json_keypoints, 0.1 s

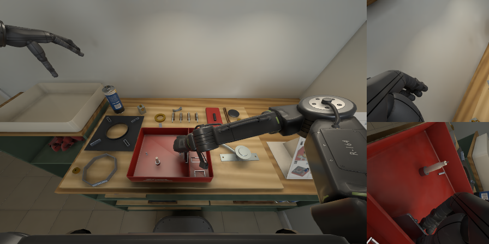R 407 -4 79, 38 -19 -91, 11 98 -16, 7, tips 12 33 105, 22 49 107, 6 56 105, -9 36 47, -18 35 42. L 522 361 408, 26 -16 -95, -81 50 -31, 81, tips 13 10 103, 18 -89 104, 3 -90 105, -11 -90 102, -24 -88 86. Base. Head 0 48. Camera 132 1 568, 67 0 -74, 0 -100 0
{"right": {"points": [361.8, 18.9, 187.4, 405.5, -17.0, 80.7, 408.4, 9.3, 76.5], "thumb": [12.1, 33.5, 105.5], "index": [21.6, 49.4, 107.5], "middle": [6.2, 56.3, 105.2], "ring": [-8.7, 36.1, 46.8], "little": [-17.9, 35.4, 42.5]}, "left": {"points": [491.3, 380.8, 522.2, 481.7, 386.4, 392.5, 562.9, 335.7, 423.4], "thumb": [12.6, 10.3, 103.3], "index": [17.7, -89.0, 104.3], "middle": [3.3, -89.5, 105.2], "ring": [-10.6, -90.1, 102.1], "little": [-23.6, -87.9, 85.7]}, "base": [0.0, 0.0, 0.000], "head": [-0.001, 0.836]}

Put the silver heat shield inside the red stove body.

{"right": {"points": [361.9, 19.3, 191.9, 405.5, -16.3, 85.1, 408.5, 9.5, 81.0], "thumb": [12.4, 35.0, 105.1], "index": [22.3, 50.5, 108.2], "middle": [6.2, 55.9, 105.1], "ring": [-9.0, 35.4, 47.4], "little": [-18.1, 35.4, 42.7]}, "left": {"points": [491.6, 381.0, 522.1, 481.9, 386.4, 392.4, 563.2, 335.7, 423.3]}, "base": [0.0, 0.1, 0.000]}
